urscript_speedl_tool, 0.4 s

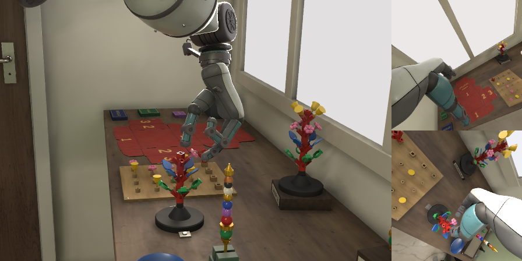R 12 305 958, -49 75 -44, 80 59 11, 16, tips 21 32 153, 23 84 155, 9 53 90. L -212 -74 1423, 0 100 0, -97 0 -24, 119, tips 22 14 152, 30 -130 154, 6 -130 154. Camera 463, 1 27 96, 100 -2 0

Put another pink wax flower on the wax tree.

speedl(in_tool([0.099, 0.009, -0.042, -0.14, 0.23, 0.43]), a=5) # right
rq_move(219) # right
set_thumb([0.000, 0.000, 0.000]) # right
set_index([0.000, 0.000, 0.000]) # right
set_middle([0.000, 0.002, 0.004]) # right
speedl(in_tool([0.000, 0.000, 0.000, 0.00, 0.00, 0.00]), a=5) # left
rq_move(0) # left
set_thumb([0.000, 0.000, 0.000]) # left
set_index([0.000, 0.000, 0.000]) # left
set_middle([0.000, 0.000, 0.000]) # left
